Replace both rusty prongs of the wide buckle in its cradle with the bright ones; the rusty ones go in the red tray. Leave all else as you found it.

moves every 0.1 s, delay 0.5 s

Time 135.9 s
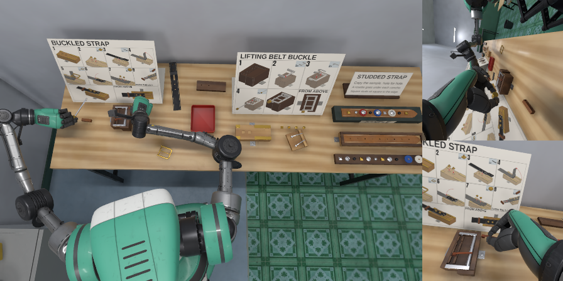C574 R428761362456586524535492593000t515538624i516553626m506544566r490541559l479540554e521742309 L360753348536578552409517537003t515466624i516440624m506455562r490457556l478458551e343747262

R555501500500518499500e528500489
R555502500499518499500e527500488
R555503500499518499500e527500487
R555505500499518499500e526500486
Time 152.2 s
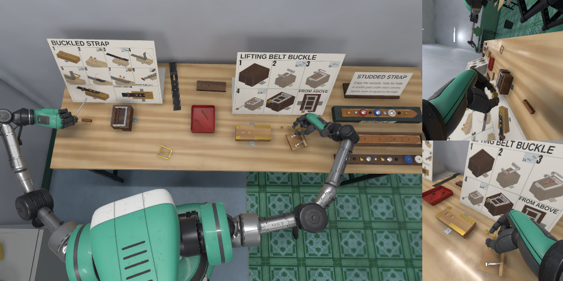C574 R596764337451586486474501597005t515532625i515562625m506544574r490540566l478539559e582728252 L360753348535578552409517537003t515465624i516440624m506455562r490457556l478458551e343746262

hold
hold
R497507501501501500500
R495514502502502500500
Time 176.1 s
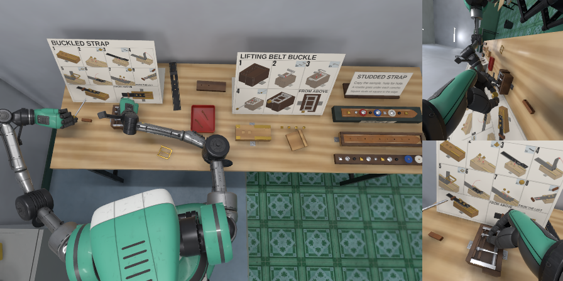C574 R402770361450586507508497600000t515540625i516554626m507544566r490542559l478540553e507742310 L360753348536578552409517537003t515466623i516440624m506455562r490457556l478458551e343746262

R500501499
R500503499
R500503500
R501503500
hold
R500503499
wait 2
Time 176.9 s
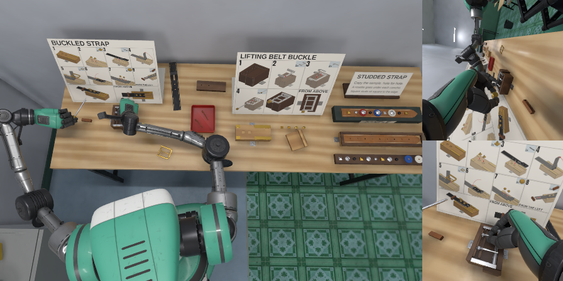C574 R402771361450586507508497600000t515540625i516554626m507544566r490542559l478540553e507743310 L360753348536578552409517537003t515466623i516440624m506455562r490457556l478458551e343746262

hold
R500498500
R500496500500500499500
R499495500503500496500
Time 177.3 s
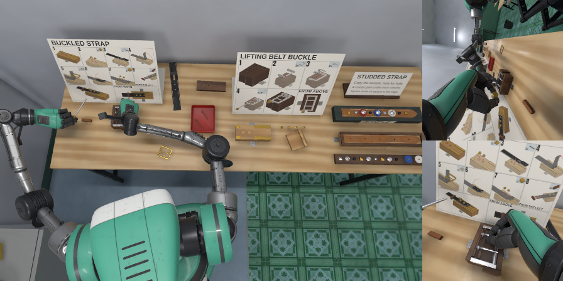C574 R402772361450586507508497600000t516540625i516555626m507544566r490542559l478540553e507743310 L360753348536578552409517537003t515466623i516440624m506455562r490457556l478458551e343746262

R499495500505500494500
hold
hold
hold
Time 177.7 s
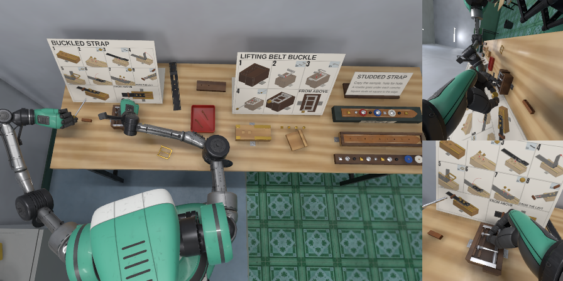C574 R402771361451587507508496600000t516540625i516555626m507544566r490542559l478540553e507743310 L360753348536578552409517537003t515466623i516440624m506455562r490457556l478458551e343747262

R500499499
hold
hold
hold
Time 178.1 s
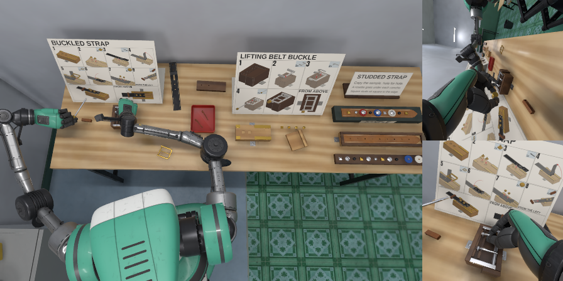C574 R402770361455589511508492599000t516540625i516555626m507544566r490542559l478540553e505741310 L360753348536578552409517537003t515466623i516440624m506455562r490457556l478458551e343746262

R501501499
R501502500
R500503500
R500502500
R500502499
hold
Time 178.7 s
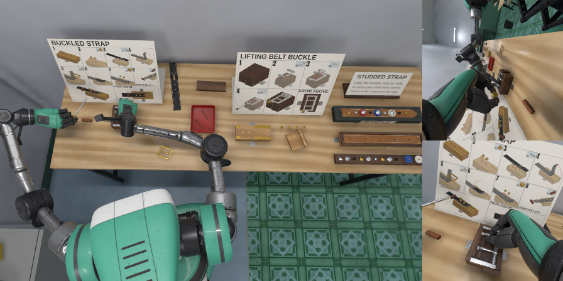C574 R402770361455589511508492599000t516540625i516555626m507544566r490542559l478540553e505741310 L360753348536578552409517537003t515466623i516440624m506455562r490457556l478458551e343746262

R500501500
hold
hold
hold
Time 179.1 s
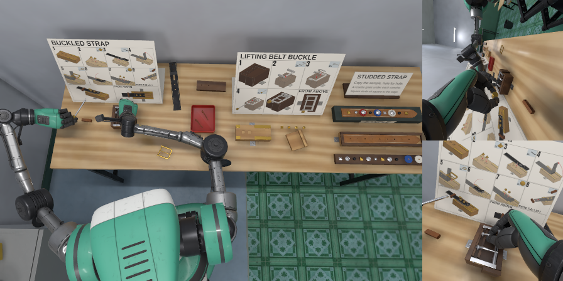C574 R402771361455589511508492599000t516540625i516555626m507544566r490542559l478540553e505742310 L360753348536578552409517537003t515466623i516440624m506455562r490457556l478458551e343746262

Rt500504499i501496499
Rt500499500i500499500
Ri500501500
Rt500499500i500501500
Rt500498500i500502500
Rt500498500i499505500
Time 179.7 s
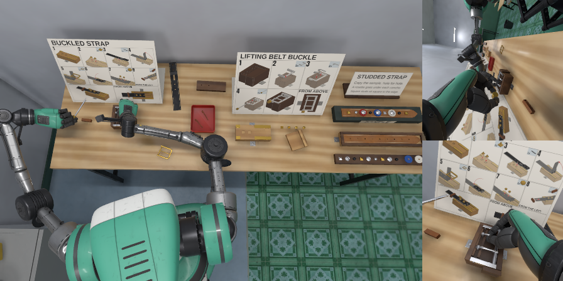C574 R402772361455589511508492599000t516540625i516555626m507544566r490542559l478540553e505742310 L360753348536578552409517537003t515466623i516440624m506455562r490457556l478458551e343746262

Rt500493499i499511499m500499503r500500502l500500502
Rt500494498i499512497m500499505l500499504
Rt500497499i500506498m500500506
Ri500501500m500500505r500500502l501499503
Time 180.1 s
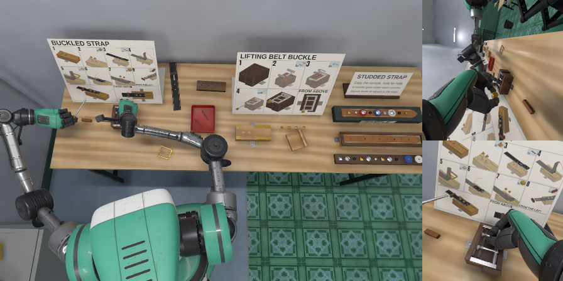C574 R402772361455589511508492599000t515537626i516554626m507544566r490542559l478540553e505742310 L360753348536578552409517537003t515466623i516440624m506455562r490457556l478458551e343746262

R501495499t500501500i500498501m500500502l501499502
R501486499m500500502r500500502l501500502e501491502
R504477500r500500502e503487502
R508473500i500499500e506486502
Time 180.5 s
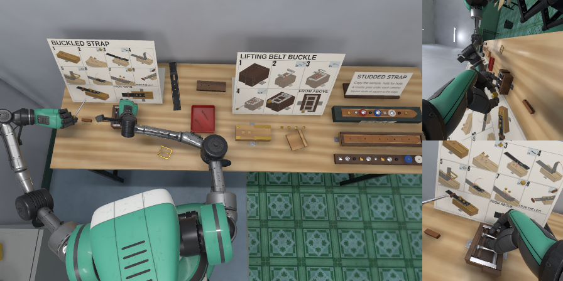C574 R402772361455589511508492599008t515531624i516564624m507543571r490542561l478540557e505742310 L360753348536578552409517537003t515466623i516440624m506455562r490457556l478458551e343746262

R509477499r500499501
R506488499r500499501
hold
Rr500499501
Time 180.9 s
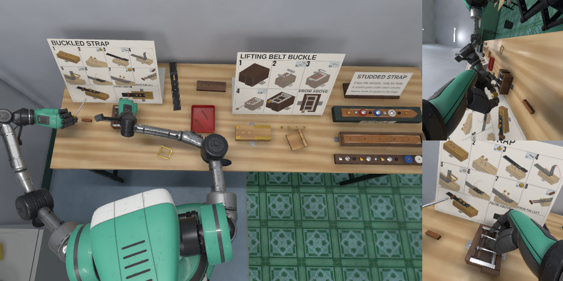C574 R403766361455589511508492599006t515532624i516562625m507543574r490542564l479539559e506739310 L360753348536578552409517537003t515466623i516440624m506455562r490457556l478458551e342747262

hold
hold
hold
Rt504502500i499504501m499500501
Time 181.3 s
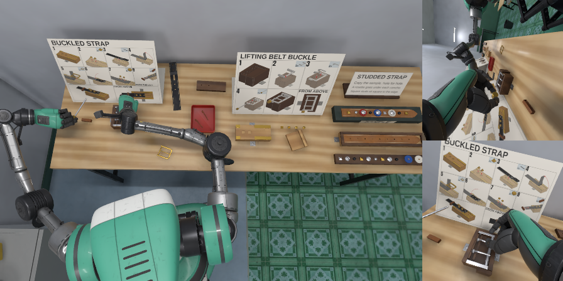C574 R405761361455589511508492599006t515532624i516561625m507543574r490541565l479539559e508737311 L360753348536578552409517537003t515466623i516440624m506455562r490457556l478458551e343747262

Rt526513497i499524501m499502517r500500505l500500501
Rt545530485i503554492m497526544r499509535l500499513
Rt544546469i507565479m496578543r494552553l492520540
Rt520553458i508548477m499605506r493596529l481562537
Rt494544463i508525483r494586498l480578511
Rt488524480r498546482l486557487
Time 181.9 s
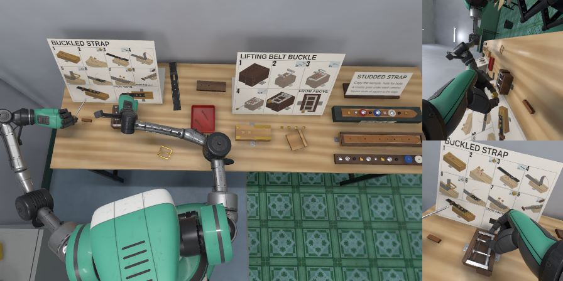C574 R405761361455589511508492599006t524535624i515569627m506543579r490540567l479539560e508737311 L360753348536578552409517537003t515466623i516440624m506455562r490457556l478458551e343747262

Rt493507496i502500501m501505495l496521487
Rt499493506i495481515m500480514r501494504
Rt494478513i491449526m499427518r502457516l502484510
Rt482466511i492422519m501401484r505415497l513441509
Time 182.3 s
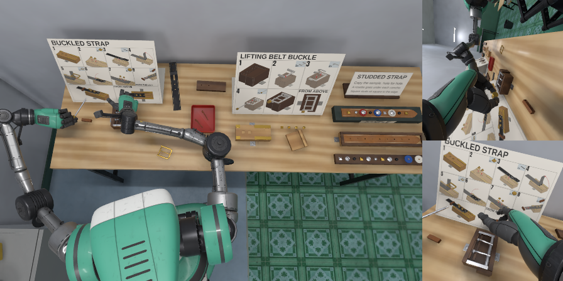C574 R405761361455589511508492599033t569587587i522634606m503636617r483614619l465580605e508737311 L360753348536578552409517537003t515466623i516440624m506455562r490457556l478458551e343747262

Rt467459500i497435506m503423455r506418460l519427483
Rt465457495i501465498m502468456r505452451l514446458
Rt467457494i500489498m501494480l510481466
Rt472460492
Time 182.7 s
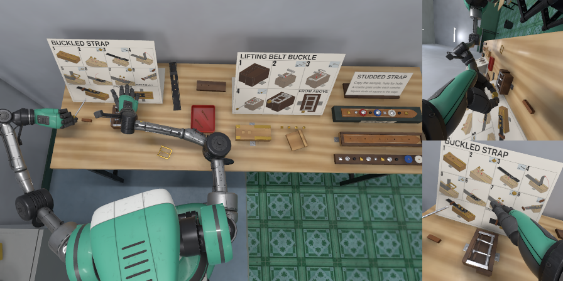C574 R405761361455589511508492599012t560591584i520616619m503620623r484622614l458613593e508737311 L360753348536578552409517537003t515466623i516440624m506455562r490457556l478458551e343747262

Rt474460491i499495499m500500498r500500494l501500495
R505500497499498503500t474459490i498494498m500500498 L506502492501497500500
R514500493497496509500t487457485r500501497 L516506479502493501500
R523501490494494514500t489469495i499495498 L525509467503490502500e475514444
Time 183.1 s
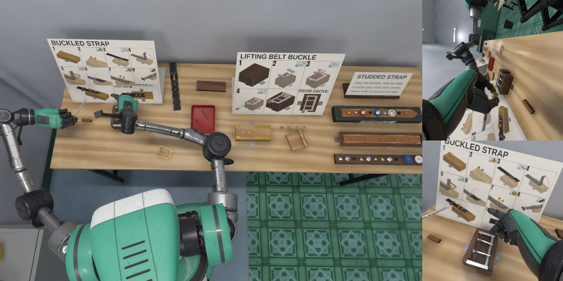C574 R405761361455589511508492599000t552587590i516558627m506544578r490540574l477539569e508737311 L360753348536578552409517537003t515466623i516440624m506455562r490457556l478458551e343747262

R527501488493493517500t493487500i497502501 L530509461503488502500e475503436
R527502488493492517500t493489500i497505501 L531511460502488501500e478490433
R524504489493492517500t493489501i496507501 L531511460503488501500
R521507491493492517500t494489501i496510502 L530511462503488501500
